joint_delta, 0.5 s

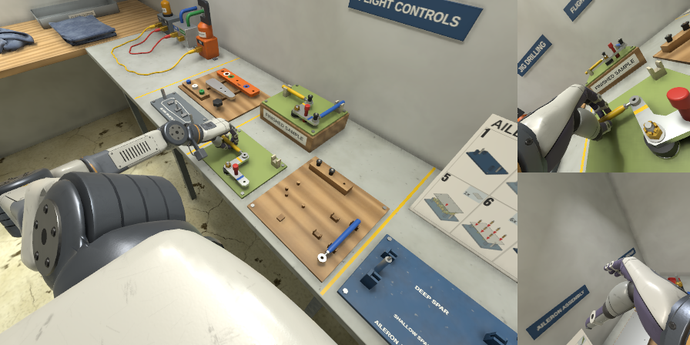R joints 32 54 23 137 28 -89 92, 478 -427 529, 94 20 -26, 29 -89 36, 96, tips 15 -12 123, 21 106 124, 4 106 125, -13 107 122, -28 104 102. L joints -42 53 31 96 101 -19 -44, 427 578 34, 44 0 -90, -90 -1 -44, 9, tips 15 -33 124, 24 -57 125, 6 -57 125, -10 -43 56, -22 -42 51. Torso joints 766. Base. Head 49 50. Camera 100 58 605, 42 49 -77, 76 -65 0

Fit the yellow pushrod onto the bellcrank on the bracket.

R499500501500500500500500 L468517527520499501527521t500513500i500486500m500484500r500500503l501502503 B500500500 E500500
